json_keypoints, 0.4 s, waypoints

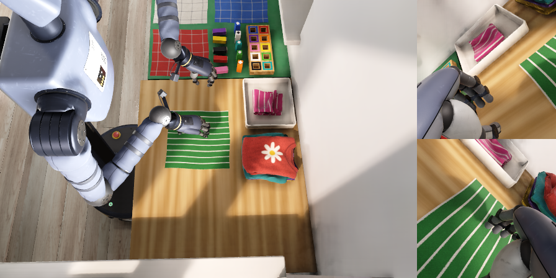R 364 -16 794, 0 0 -100, 98 17 0, 82, tips 15 -2 124, 21 96 125, 4 96 125, -12 96 122, -28 94 107. L 411 164 848, 4 0 -100, -100 9 -4, 30, tips 15 -24 124, 21 -69 126, 4 -70 125, -13 -70 122, -28 -72 109. Base. Camera 403 -534 1985, 2 37 -93, 100 -3 1
{"right": {"points": [363.9, -16.3, 914.0, 313.5, -24.9, 794.0, 414.2, -7.3, 794.0], "thumb": [15.0, -1.7, 124.1], "index": [21.1, 95.5, 125.3], "middle": [3.8, 95.6, 124.9], "ring": [-12.2, 95.8, 121.7], "little": [-27.7, 94.4, 107.3]}, "left": {"points": [407.0, 164.0, 967.7, 386.3, 165.9, 846.8, 436.2, 161.4, 848.7], "thumb": [14.8, -24.3, 124.4], "index": [21.0, -69.3, 125.8], "middle": [3.9, -69.5, 124.9], "ring": [-12.7, -70.1, 121.7], "little": [-27.8, -72.4, 109.4]}, "base": [0.0, 0.0, 0.000]}

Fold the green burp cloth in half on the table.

{"right": {"points": [365.3, -30.0, 919.0, 324.1, -36.7, 799.1, 406.3, -23.0, 799.0], "thumb": [15.1, 9.8, 124.0], "index": [21.1, 84.9, 125.2], "middle": [3.8, 85.1, 124.8], "ring": [-12.2, 86.6, 121.7], "little": [-27.7, 85.8, 109.2]}, "left": {"points": [404.2, 152.0, 964.5, 383.5, 153.9, 843.7, 433.5, 149.4, 845.5], "thumb": [14.8, -24.0, 124.4], "index": [20.9, -69.2, 125.8], "middle": [3.9, -69.6, 124.9], "ring": [-12.7, -70.0, 121.7], "little": [-27.8, -72.3, 109.4]}, "base": [0.1, 0.0, 0.000]}
